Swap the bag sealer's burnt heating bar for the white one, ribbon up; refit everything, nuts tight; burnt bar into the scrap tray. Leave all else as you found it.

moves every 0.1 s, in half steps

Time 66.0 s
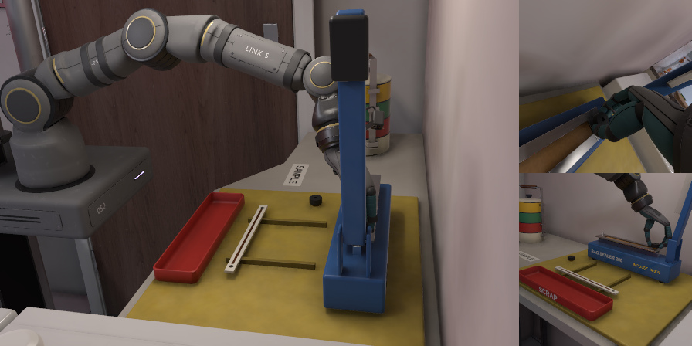C523 R530595421500600501511501401018t512525604i518555604m504556604e454535480

R497498496498454500500t509547465i498469483m500485493
R497498494500404500500t509545468i497470484m500484493
R495500497500374500500t508542473i498473487m500486494
R497502496502362500500t507537479i498477490m501489496
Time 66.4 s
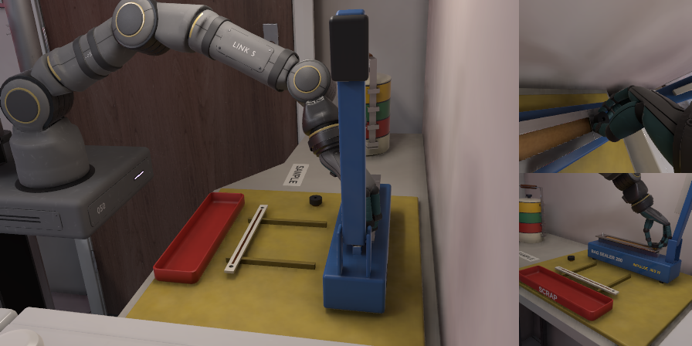C523 R530595421500600501539501408016t512526604i519554604m503555604e449525479

R498502498500356500500t505532484i498481492m501492497
R500502498500356498500t502525490i499485495m501495499
R502500500500356498500t499518494i500489497m501497500
R504496497501364496500t498510497i500494498m501499500
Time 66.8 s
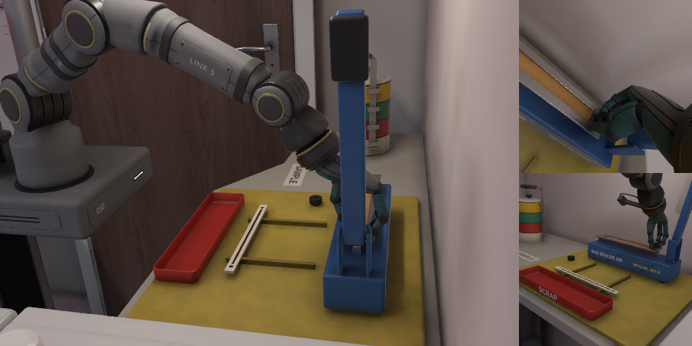C523 R529596421498600500594502466017t515526604i517556604m503555604e437523456

R501496496501384496500t499506498i500496499m501499500
R501498496501452494500t501503499i500499500m500499500
R502500498499530496500t502502500i500501501m499500500e489474506
R500502502500594498500t501501500i500502500m499501500
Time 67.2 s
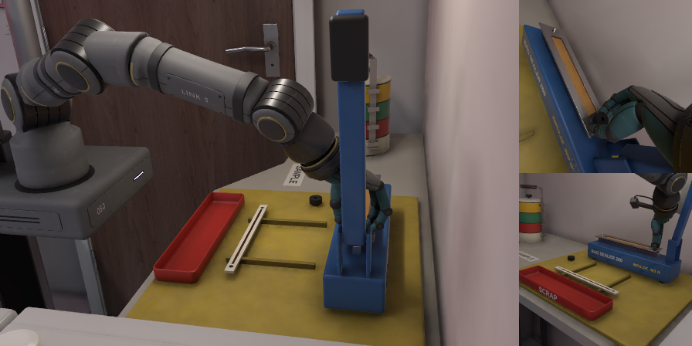C523 R529595421499600500599501513021t514522604i518556605m503555604e435532448

R500502502500624500500t501500500i499502500m500503500
R500500500500638498500t501500500i499502500m500503500
R499498496498642498500t500495499i499506500m500505500
R499496494496644499500t499493500i500508501m500506501
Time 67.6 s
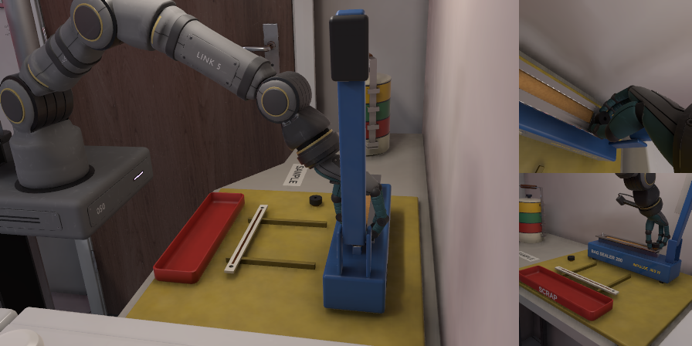C523 R529596421499600502581502441024t514522604i517558605m503559604e442521467

R501494494496642499500t498501500i500503501m501499501
R504492497494630499500i501502501
R504494501494614499500m500495500
R500496500496560501500t500503500i500497500m499500500
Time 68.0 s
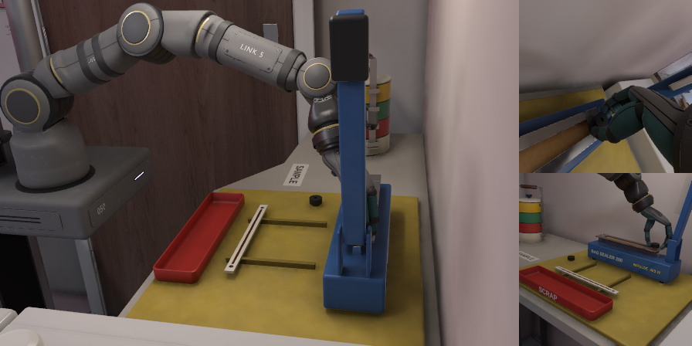C523 R529595420500600501525501403027t512520604i518562606m504558605e453533480

R500500502498490500500t504527491i499482495m500492497
R498500500500428500500t507544475i499469487m501485493
R498500498502390500500t509549464i499466482m501482491
R498502498502370500500t507544470i500473486m501486493
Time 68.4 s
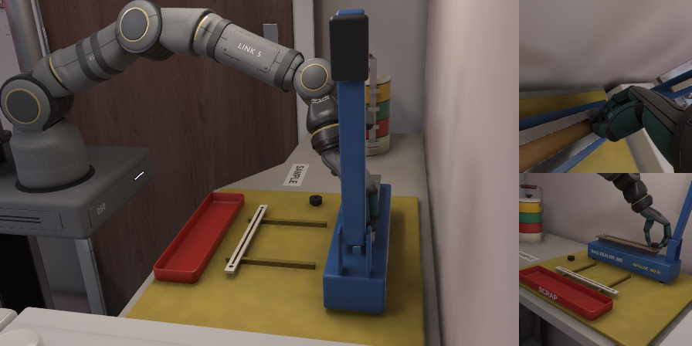C523 R529595421500600501538501408017t514525604i518555604m504554604e450527479

R498502498500360500500t505540475i499475488m500486494
R500502500500356498500t503534482i499479492m500488496
R502500500500354498500t501530486i499482493m500490497
R502498498501358496500t500524490i499485495m501493498
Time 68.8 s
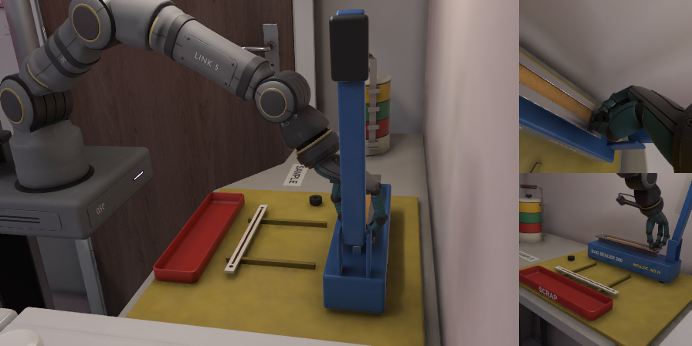C523 R529596421498600500593502464016t514526603i519555604m503555604e438522460

R504496497501366496500t499516494i498490497m501494498
R503496495501392496500t499511497i499494499m501496499
R501498496501432496500t499508498i499497500m501498500
hold
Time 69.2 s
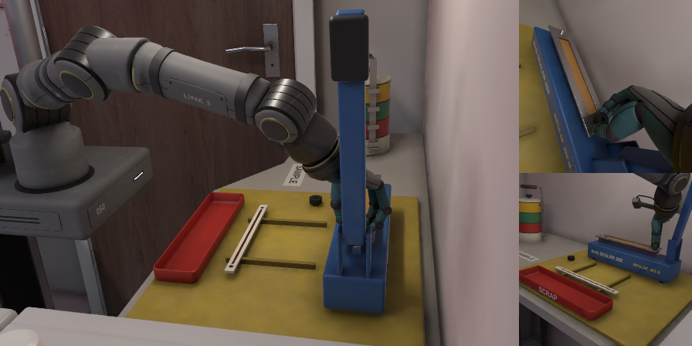C523 R529595421499600500596501528019t513523604i518555605m503555604e437537447

Ri500497499
Rt499512497i500494498m500497499
Rt499516495i499492497m500495498
R502498500500504498500t499514496m500496499
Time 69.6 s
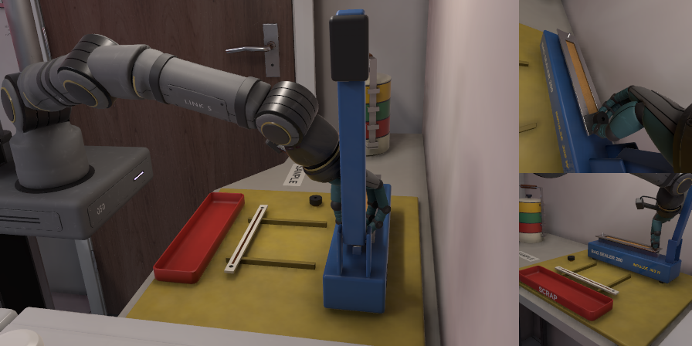C523 R529595421499600500595501532019t513524604i518556605m503555605e437538446

R502498500500534500500t500505499i500497500m500499500
R502498500500570500500t500499500i500501500m500501500
R502500500500606500500t500498500i500502500m500502500
R500504500498626500500t500498500i500503500m500502500
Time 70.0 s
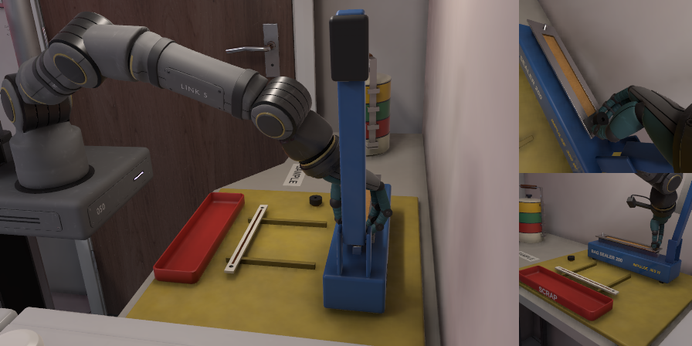C523 R529595421498600500600502500022t513522604i518557605m503556605e435528450

R498502498498638498500t501498500i500503500m500503500
R497498496498642498500t501497499i500504500m500504500
R499496494498644498500t501497500i500505501
R501494496496642499500t500502500i500503501m500499501
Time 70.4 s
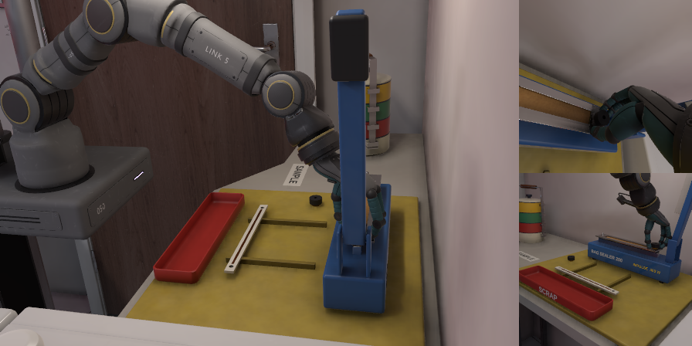C523 R529596421499600502569502428028t513519604i518560605m503559605e445521472

R506492499494632499500t500508499i499497500m500498500
R504494501494618499500t503531489i499480494m500490497
R502496500496562499500t507546472i499467485m500484493
R500498500498492500500t510550464i499468482m501483492
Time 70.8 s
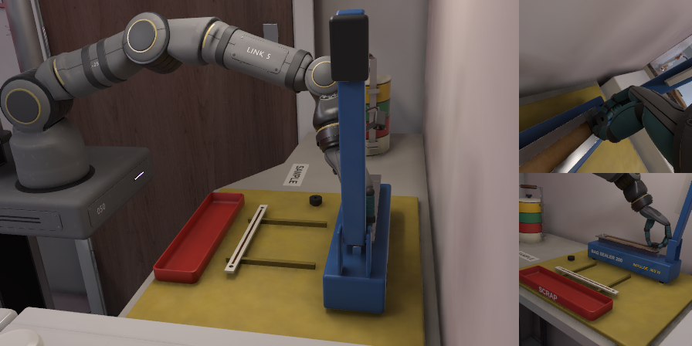C523 R529595421500600500509500400017t509524603i517554604m503553603e454536480

R500498498500426500500t512548466i499469483
R500500498502386500500t512544471i499472486m501488495
R500502500502366500500t511540477i498476489m500490496
R500502502500358500500t510534482i498480492m499492497
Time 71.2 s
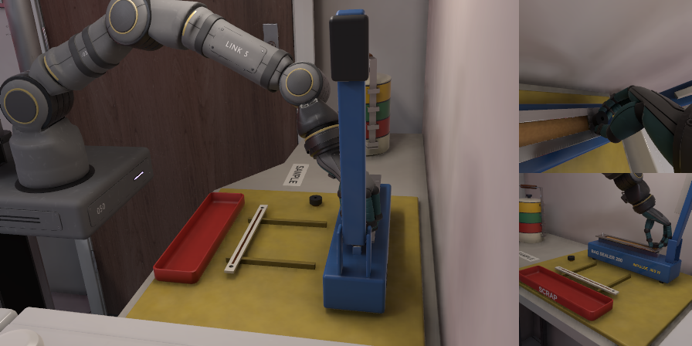C523 R529595420500600501557501418016t509525603i519554604m504552603e447523476

R500502502500356500500t509528488i498484494m500495498
R503500504500354498500t507520493i498488497m500497500
R504498501502358498500t504512497i501492499m501500501
R504496501501366496500t501507499i501494499m501501501
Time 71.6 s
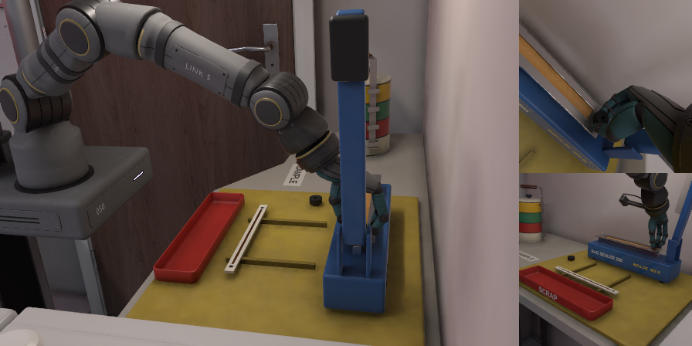C523 R529595420498600499599502486018t513525604i517557605m503553604e436525453

R502498502503416495500t501504499i500497499
R500498502501492496500t500502499i499500499m500499499
R501500504502566498500t501501499i499502500m499500499
R501502504500612500500t500500499i499502500m499501499
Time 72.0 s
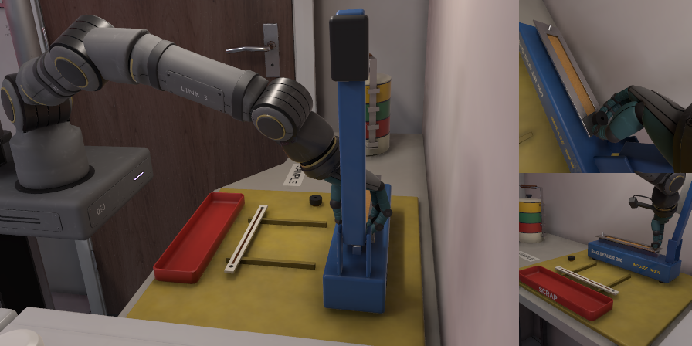C523 R529595420499600500599501513020t512522604i517557605m503554604e435530449

R498502502500632500500i500503500m500502499
R500498498498640498500t501499500i500503500m500502500
R499496496498642498500t501494501i500507501m500505501
R501494496495644497500t501493501i501508501m500506501e571540621
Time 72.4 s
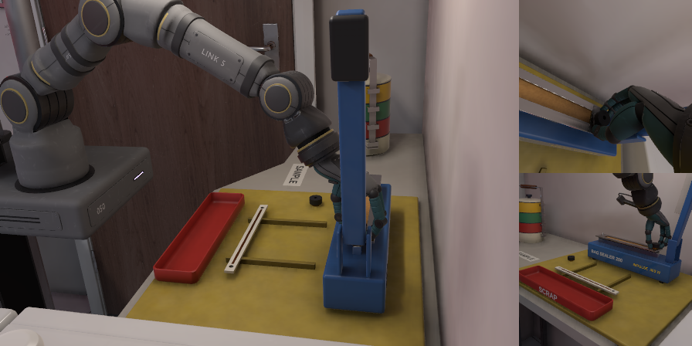C523 R529596421498600502582503442024t512522603i517559604m503557604e444521470

R504492497495638497500t501500501i501502501m501503501
R504492499494626499500t502523494i500485497m501493499
R500496500496590501500t505544479i499469489m500484495
R498498498498520500500t508550463i499463480m500481491
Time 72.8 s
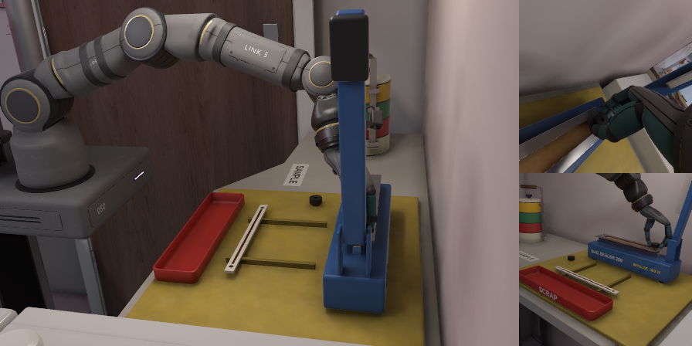C523 R529595421500600501512501401019t512524604i516555604m504555604e454534479

R500500498498452500500t509546467i501470484m500486493
R497500496500398500500t508546468i503469484m501486494
R498502498502372500500t507544471i501471486m501487495
R498502498502360500500t505540476i500475489m501489496
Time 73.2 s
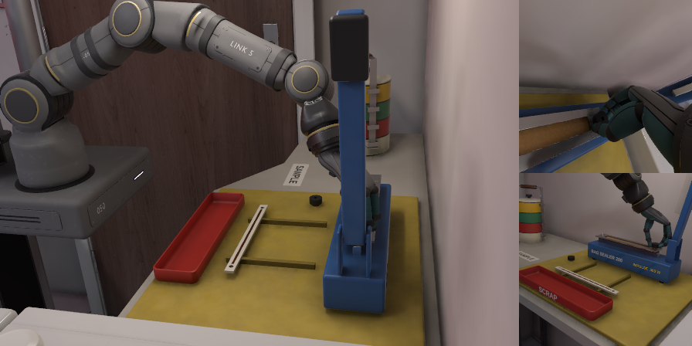C523 R529595421499600501550501414017t513525604i517555604m503553603e448524477

R500504500500356500500t504535482i500479492m501492497
R502502502500356498500t502528488i500483494m500494498
R504500501499356496500t501520492i499487496m500496499
R504496501501364496500t501512496i498492498m500498500
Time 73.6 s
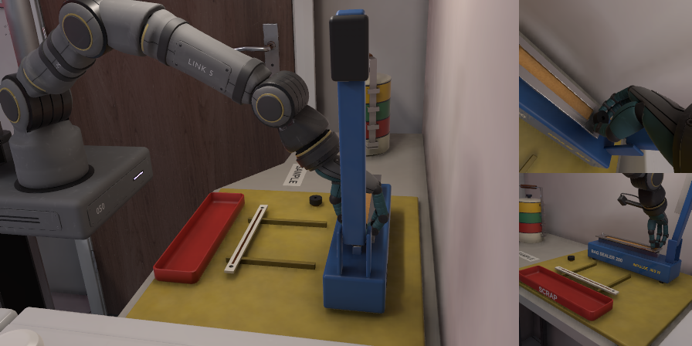C523 R529595421498600500595502468017t512526604i519556605m503554604e437524455

R504496499503388495500t502507498i499496499m501499500
R502498500503462495500t501503500i501499500m500499500
R502500500502538498500t500501500i501501500m500500499
R500500502500598498500t499501499i501502500m500501499
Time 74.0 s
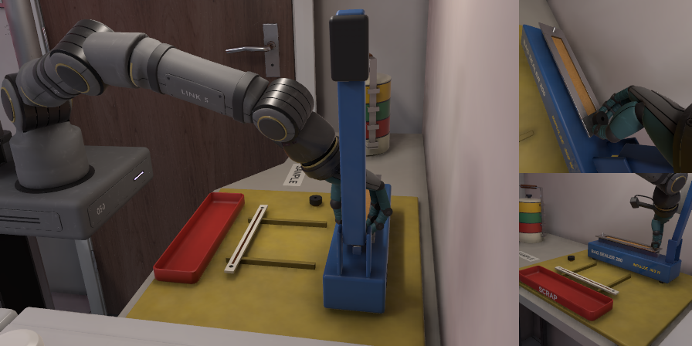C523 R529595421499600500599501512021t512522604i518557605m503555604e435532448

R500502502498626500500t500500499i500502500m500502500
R500500500500638498500t501500499i500503500m500503500
R499496496497642496500t501495500i500506501m500506501
R499494494497644496500t502493501i500508501m500506501
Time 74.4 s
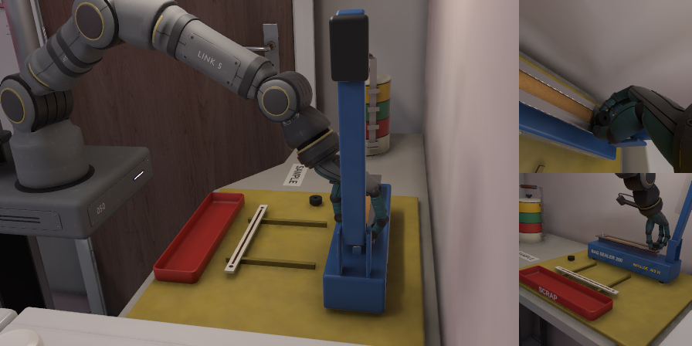C523 R529596421498600502580503440024t511522603i519559604m503559604e442521467

R502492498495640497500t502500501i499504501m500499501
R506492499494630499500t501503501
R504494501494612501500i499500500m500495500
R500498500496548501500t501507499i500495500
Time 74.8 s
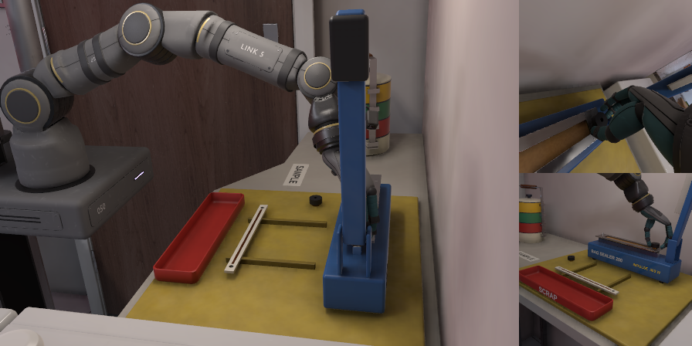C523 R529595420500600500516500401028t512520605i518563605m503558605e453533480

R500500502500478500500t504530488i499480494m500491496
R498500500502416500500t508547472i499467486m501484493
R498502498502380500500t510549464i499467483m501483492
R498502498502362500500t508545470i499472486
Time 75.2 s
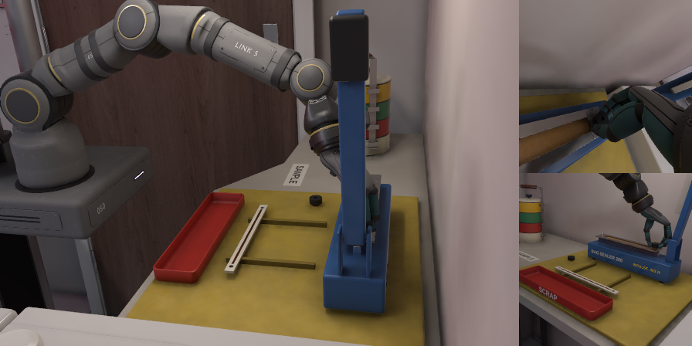C523 R529595421499600501543501410017t512525604i518555604m504553603e450526479

R500502500500356498500t507542473i499474488m500487494
R502500502500356498500t505538479i498477490m500489496
R505498503499356496500t504531484i498481493m500492497
R504496501501360496500t503525490i498485495m501494498
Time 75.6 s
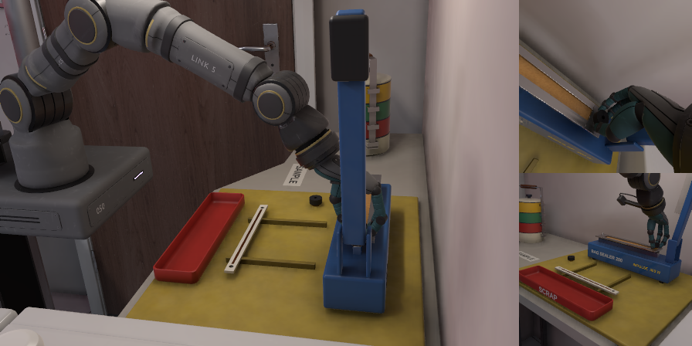C523 R529595421497600500595502470015t510526603i521556604m503553604e438522458

R506496501503370495500t505517494i496490497m501496499
R504496499503402495500t505511498i498494499m501497500
R502498500t504508498i499497500m501499500
R500498502501476496500t502507499i500499500m501500500
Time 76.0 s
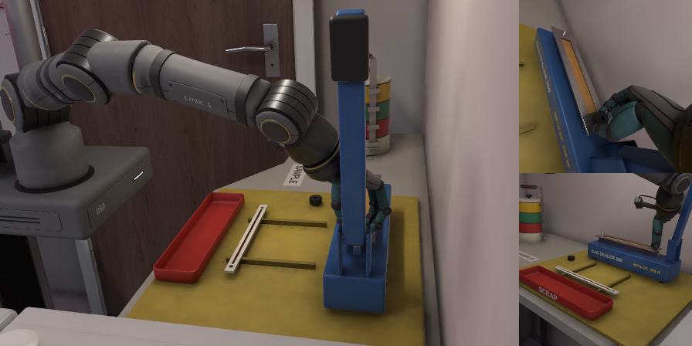C523 R529595420499600500595501530018t513524604i518557605m503554605e438538447

Rt500505499
Rt500507498i500495499
Rt500513496i499491498m500497499
R503498504500510498500t501510497i499494498
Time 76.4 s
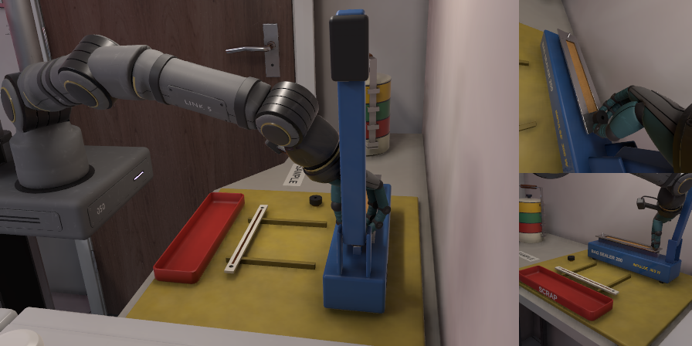C523 R529595420499600500594501533019t513525604i518558605m503555605e438539446

R503498504500544500500t501502500i500499500m500499500
R503498504500582500500t501499500i500502500m500501500
R501500504500614500500t501498500i500503500m500502500
R501502504498632498500t501498500i500503500m500503500
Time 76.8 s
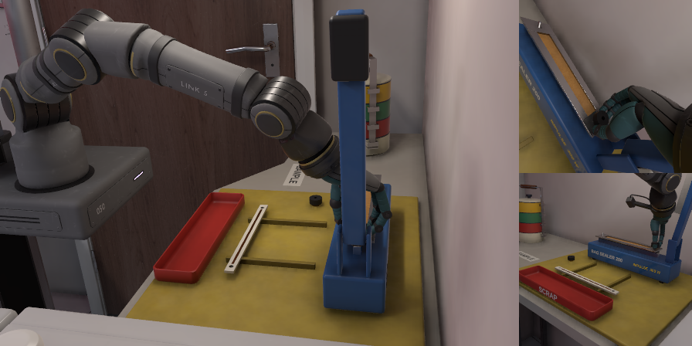C523 R529595420498600500600502504021t512523604i518558605m503555605e436527451

R500498500498640498500t501498500i500503500m500503500
R499496496497642496500t501497500i500505501m500503500
R501494494497642496500t501497500i500505501m500503500
R504492497495640497500t501502501i500498501m500498501
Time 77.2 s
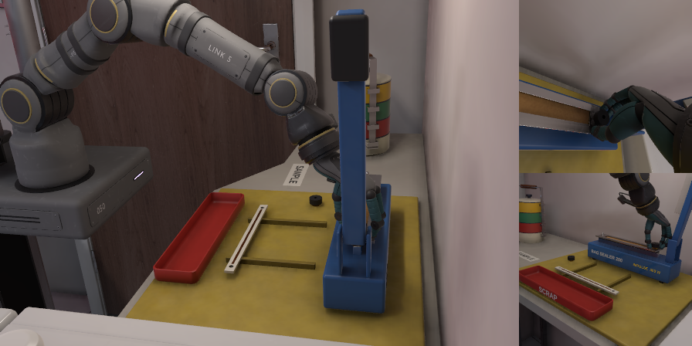C523 R529596420499600502565503424028t512520604i518562605m503559605e446522473

R506492499494630499500t500504500i500496500
R504494501494608499500t500504500i500495500m500496500
R500496502496540499500t500502500i500499500m500500499
R500498502500470500500t503523492i499487496m500494497
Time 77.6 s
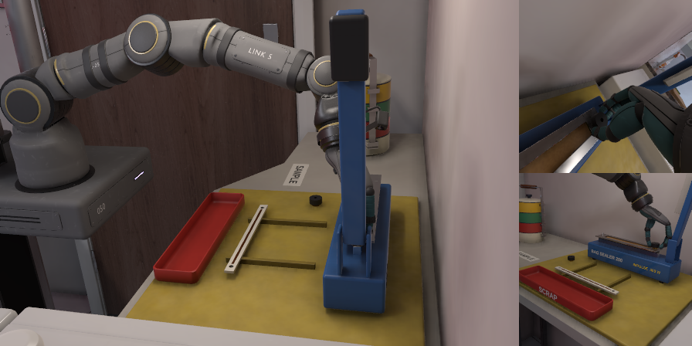C523 R529595420500600500508500400024t511520605i518558605m503556605e454536480

R498500500502410500500t507539481i499476490m501488495e457414486
R498502498502378500500t507543476i499474488m501487495
R498502500500362500500t506536481i499479491m501490496
R500502502500358500500t504530487i498483494m500493498
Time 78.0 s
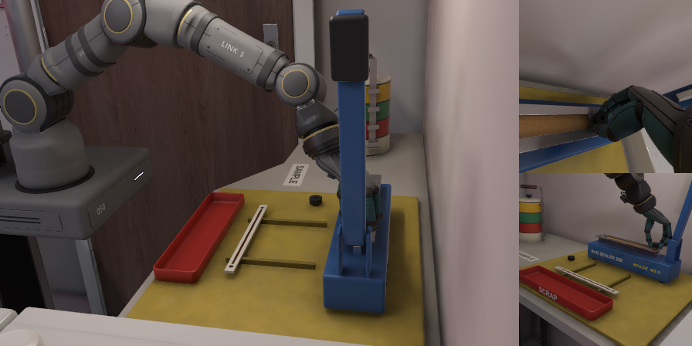C523 R529595421499600501563502422016t512525604i518555604m504553603e446522474

R502500502500356498500t504524491i499486496m500495499
R502498502502356498500t502518494i500488497m500496499
R504496501501362496500t501513496i500491498m500497499
R504496499503376495500t501509498i500494499m500498500
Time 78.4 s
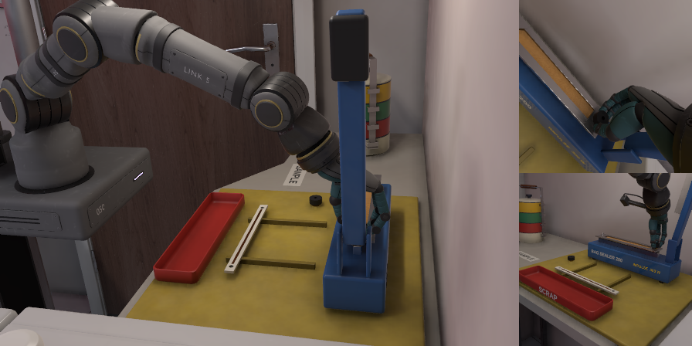C523 R529595421497600499600503493018t511525604i518556605m503554604e436527452

R502496500503438495500t501504499i500498500m500499500
R500498500501516496500t501501500i500501500m501500500
R500500502500584498500t500501499i500502500m500501500
R498502502500620500500t500500499i500503500m500502500
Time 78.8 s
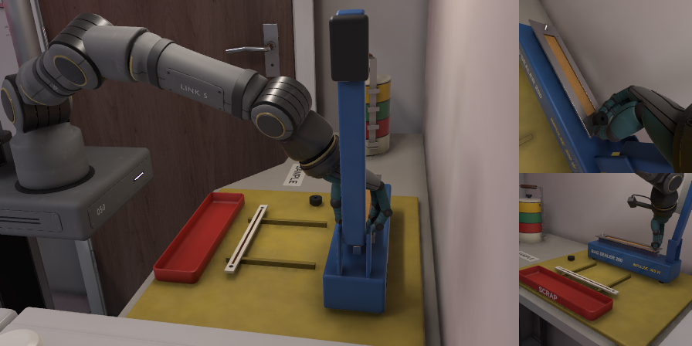C523 R529595421499600500600501502021t511522604i518557605m503555605e435529449

R498502500500636498500t501500499i500503500m500503500
R500496498498642498500t501496500i500505500m500505500
R499494496497644496500t502494500i499507500m500505500
R503492495495644497500t502498501i499503500m500502500
